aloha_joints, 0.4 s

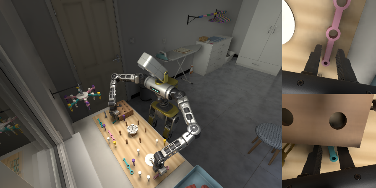R joints 92 57 -123 103 -97 60 36, 407 -298 47, 0 0 -100, -18 98 0, 28. L joints 70 56 -89 74 84 -71 10, 487 386 47, 0 0 -100, 16 99 0, 28. Torso joints 457. Base. Camera 855 687 1113, -52 -62 -59, -74 67 -6
[1.224, 0.978, -1.560, 1.294, 1.460, -1.246, 0.174, 0.26, 1.597, 1.003, -2.139, 1.793, -1.686, 1.040, 0.635, 0.26, 0.457, 0.000, 0.000, 0.000]

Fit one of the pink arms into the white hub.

[1.188, 0.960, -1.562, 1.262, 1.453, -1.208, 0.163, 0.26, 1.599, 1.002, -2.139, 1.794, -1.685, 1.041, 0.633, 0.26, 0.457, 0.000, 0.000, 0.000]
